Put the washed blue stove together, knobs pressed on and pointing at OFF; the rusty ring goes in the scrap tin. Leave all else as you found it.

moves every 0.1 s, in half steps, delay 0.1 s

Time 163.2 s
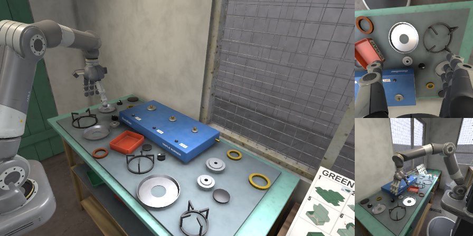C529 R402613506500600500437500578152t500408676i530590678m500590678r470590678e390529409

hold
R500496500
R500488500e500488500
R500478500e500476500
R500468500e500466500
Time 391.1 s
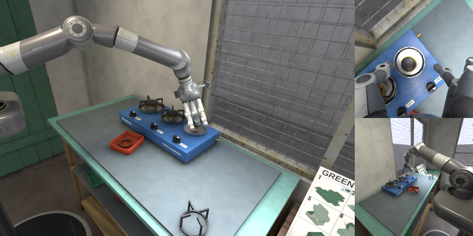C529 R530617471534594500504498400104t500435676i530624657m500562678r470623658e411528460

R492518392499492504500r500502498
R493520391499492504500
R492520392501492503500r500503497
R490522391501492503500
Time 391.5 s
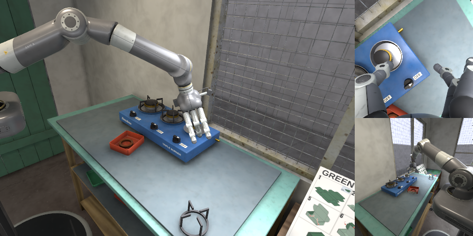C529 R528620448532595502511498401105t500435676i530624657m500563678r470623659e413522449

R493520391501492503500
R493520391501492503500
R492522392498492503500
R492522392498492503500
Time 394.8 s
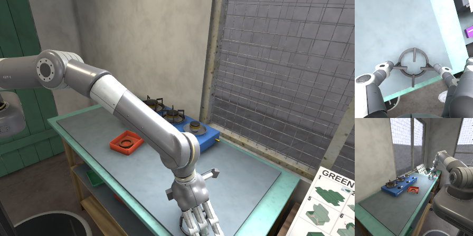C529 R521648359523597507533499406101t500437676i530624657m500561678r470622660e422544394

Rt500503500m500495500r500503497
Rt500497500m500499500
Rt500502500i500498501m500492500r500502498
Rt500508501i500494505m500485500r500499501
Rt500513501i500493506m500479499r500495504
R502492501t500512500i500492506r500493506
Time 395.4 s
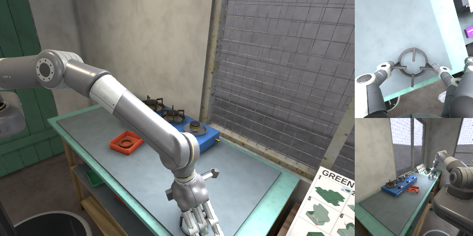C529 R521647359523597507533499406094t500439676i530621660m500556678r470619662e422544394

R502480501t500515500i500492506m500478498r500492506
R501468513i500492506r500493505
R501462537i500492505r500495503
R503460566i500492505
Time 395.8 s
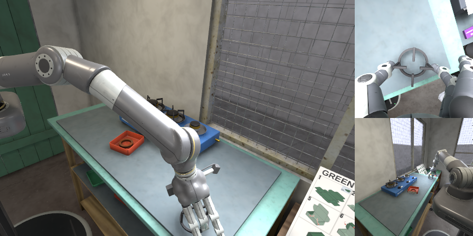C529 R521643361523597508533499406093t500439676i530612667m500555678r470608670e422542395

R506460587i500492505r500501499
R506462597i500492505
R506466601i500492504
R508468605
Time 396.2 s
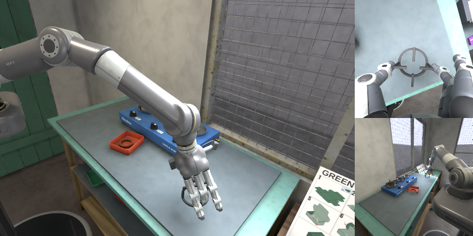C529 R523635380524597507533499406093t500439676i530602673m500555678r470603673e421532406

R508468605i500496502
R507468602i500496502
R507466602
R506468604
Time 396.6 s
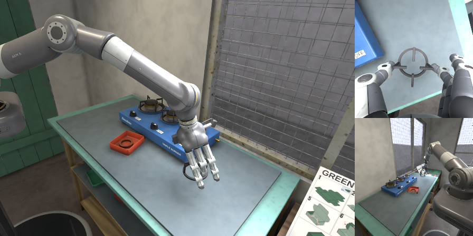C529 R525628404524597507533499406093t500439676i530596676m500555678r470603673e419525419

R508468605
R508468605
R507468602
R507468602
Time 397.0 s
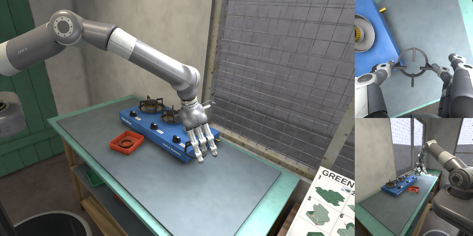C529 R527621427523597507533499406093t500439676i530595677m500555678r470603673e418523431

R506468604
R506468604
R507468602
R507472602
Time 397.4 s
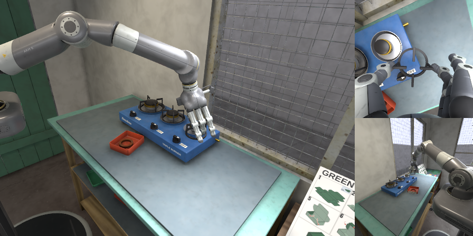C529 R528614450523597507533499406093t500439676i530595677m500555678r470603673e416524442

R507478602
R508490591
R508504573
R503516548
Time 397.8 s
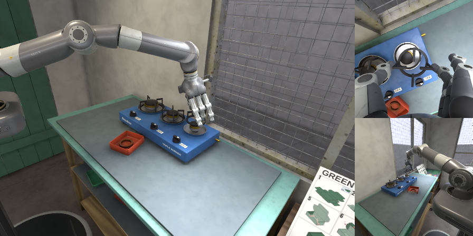C529 R530611471523597507533499406093t500439676i530595677m500555678r470603673e417531450

R501518523
R500512507
R500504500
hold
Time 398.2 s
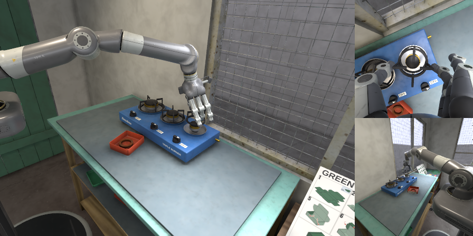C529 R530615476523597507533499406093t500439676i530595677m500555678r470603673e418537453

R500498500
R500498500
hold
hold
R501514498
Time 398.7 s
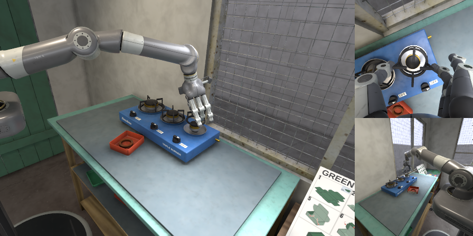C529 R531615476523597507533499406093t500439676i530595677m500555678r470603673e418537453

R502532497
R501544498
R501542498
R498536499
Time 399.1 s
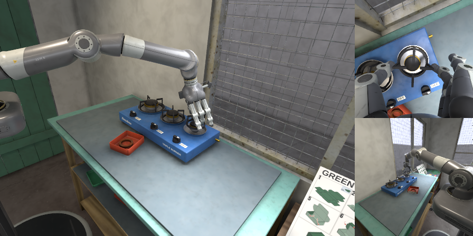C529 R531621476523597507533499406093t500439676i530595677m500555678r470603673e419539453

R498528499
R499520502
R500512500
R500504500
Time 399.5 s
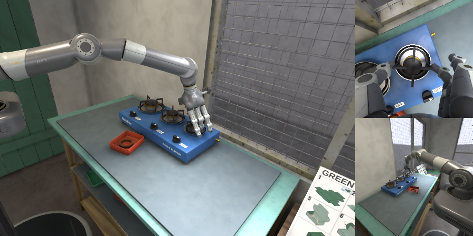C529 R531628476523597507533499406093t500439676i530595677m500555678r470603673e419542453

R498500499
hold
hold
R500502500t500511500m500484499r500504497
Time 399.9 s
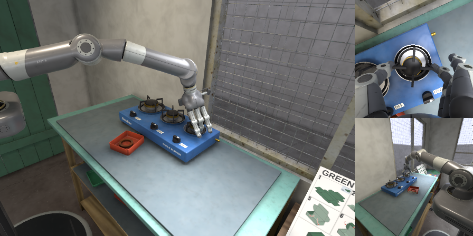C529 R531629476523597507533499406093t500439676i530595677m500555678r470603673e419542453

Rt500504500m500494500r500502499
Rt500499500m500501500r500501500
Rt500498500m500502500
Rt500497500m500503500
R500498500t500496500m500504500r500499500
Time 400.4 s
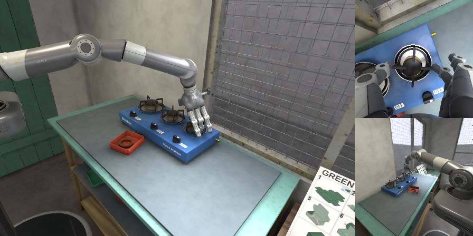C529 R531629476523597507533499406097t500438676i530595677m500558678r470603674e419542453

R500490500t500484500i500515492m500517500r500511493
R498476499t500476500i500522487m500524500r500514491
R495454497500496500500t500476500i500523486m500523500r500513491
R493432493500492500500t500488499i500515489r500508494
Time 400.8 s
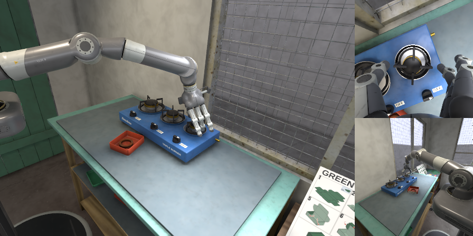C529 R531626476523597507534499406134t500420677i530610668m500577679r470613667e419541453

R489416488500486500500i500510492r500508493
R483410483500482500500i500506495r500507494
R479406478500478500500
R477406477500476500500m500499500r500505496
